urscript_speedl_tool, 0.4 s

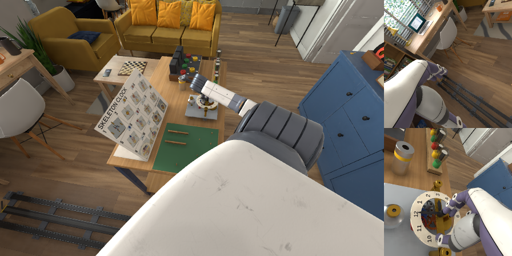R 84 617 644, 0 100 5, 60 -4 80, 41, tips 15 18 125, 23 73 125, 6 75 125, -10 40 66, -21 39 60. L -477 245 115, 0 100 0, 78 0 -62, 96, tips 15 12 123, 21 -106 124, 4 -106 125, -13 -107 122, -28 -104 102. Base. Head -52 55. Camera 738, 0 82 58, 100 0 0

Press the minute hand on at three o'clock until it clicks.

speedl(in_tool([-0.001, -0.012, -0.001, 0.00, 0.00, 0.00]), a=5) # right
rq_move(142) # right
set_thumb([0.000, 0.000, 0.000]) # right
set_index([0.003, 0.006, 0.002]) # right
set_middle([0.000, 0.000, 0.000]) # right
set_ring([0.000, 0.000, 0.000]) # right
set_little([0.000, 0.000, 0.000]) # right
speedl(in_tool([0.000, 0.001, -0.001, 0.00, 0.00, 0.00]), a=5) # left
rq_move(0) # left
set_thumb([0.000, 0.000, 0.000]) # left
set_index([0.000, 0.000, 0.000]) # left
set_middle([0.000, 0.000, 0.000]) # left
set_ring([0.000, 0.000, 0.000]) # left
set_little([0.000, 0.000, 0.000]) # left
set_base([0.000, 0.000, 0.000])
set_head([0.00, 0.00])
